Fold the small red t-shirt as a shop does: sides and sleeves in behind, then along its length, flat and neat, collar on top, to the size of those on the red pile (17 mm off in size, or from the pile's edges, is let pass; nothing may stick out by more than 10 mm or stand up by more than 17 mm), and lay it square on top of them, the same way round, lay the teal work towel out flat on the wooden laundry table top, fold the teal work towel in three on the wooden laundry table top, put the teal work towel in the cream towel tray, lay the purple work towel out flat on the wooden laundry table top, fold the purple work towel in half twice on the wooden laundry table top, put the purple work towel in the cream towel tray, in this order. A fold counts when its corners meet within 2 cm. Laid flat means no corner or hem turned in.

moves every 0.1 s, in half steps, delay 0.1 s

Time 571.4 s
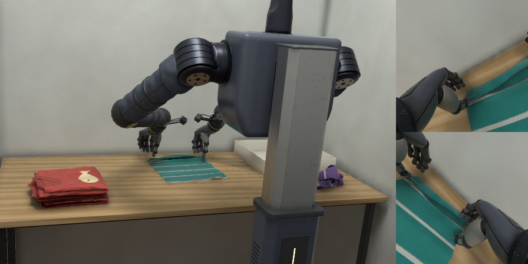C514 R513643729496600499448498585045t515517624i521577625m503577625r487577621l473579609e597582669 L464643718497599515541514410024t516469622i521432624m504429624r487427622l473424610e450581613

L506504502487506494500
L506504502487506494500t500504500
L504502501489504495500
L502502501492502498500
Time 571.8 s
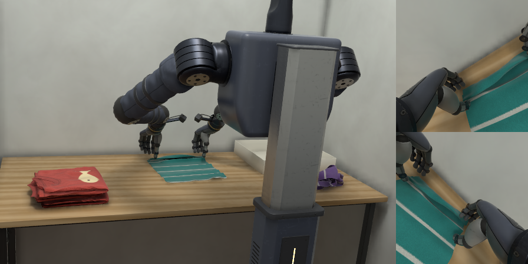C514 R513643729496600499448498585045t515517624i521577625m503577625r487577621l473579609e597582669 L465644718502600504537503407037t515479624i521427625m504428625r487427622l473424610e451579617

L503512497496502499500
L503520497
L501522496
L501518498
